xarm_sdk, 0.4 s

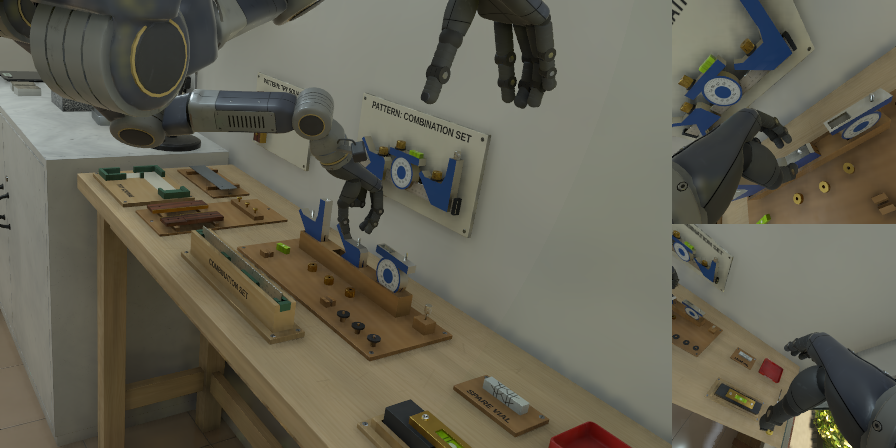R 411 -321 442, 0 0 -100, 100 0 0, 96, tips 15 -12 123, 21 106 124, 4 106 125, -13 107 122, -28 104 102. L 630 111 108, -1 0 -100, -100 0 1, 30, tips 15 -24 124, 24 -69 126, 6 -69 125, -10 -40 66, -21 -39 59. Base. Camera -96 -798 534, 56 75 -34, 82 -56 12
right.set_servo_cartesian([411.5, -321.5, 441.5, -179.9, 0.1, 90.0])
right.set_gripper_position(850)
right.move_thumb(15.0, -12.1, 123.1)
right.move_index(21.1, 105.7, 124.2)
right.move_middle(4.0, 106.3, 125.3)
right.move_ring(-12.5, 106.7, 121.6)
right.move_little(-28.1, 104.4, 102.2)
left.set_servo_cartesian([629.7, 111.2, 108.4, 179.5, 0.2, -90.0])
left.set_gripper_position(267)
left.move_thumb(14.9, -24.2, 124.3)
left.move_index(23.9, -69.2, 125.6)
left.move_middle(6.4, -69.5, 125.4)
left.move_ring(-9.8, -40.3, 66.0)
left.move_little(-21.2, -38.9, 59.3)
base.move(0.0, 0.0, 0.0)

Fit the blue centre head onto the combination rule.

right.set_servo_cartesian([410.6, -321.1, 441.7, -179.8, 0.1, 90.0])
left.set_servo_cartesian([632.6, 112.8, 107.7, 180.0, 0.3, -90.0])
left.set_gripper_position(271)
left.move_thumb(14.7, -23.8, 124.3)
left.move_index(24.0, -69.2, 125.6)
left.move_middle(6.4, -69.6, 125.4)
left.move_ring(-9.9, -40.4, 65.5)
left.move_little(-20.8, -38.8, 59.3)
